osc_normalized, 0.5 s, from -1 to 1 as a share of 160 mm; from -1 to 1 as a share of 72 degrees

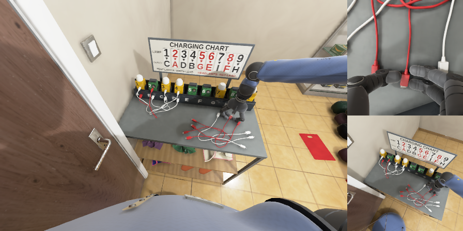R 672 -369 2, 0 0 -100, 58 82 0, 15, tips 0 -19 157, 15 18 159, -15 19 159. Base. Camera 132 -5 710, 62 2 -79, 3 -100 0

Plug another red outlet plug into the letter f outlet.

[-0.009, -0.007, -0.010, 0.000, 0.000, 0.000, 0.72, 0.000, 0.014, -0.001, 0.000, -0.013, 0.000, 0.000, -0.014, -0.002, 0.000, 0.000, 0.000]
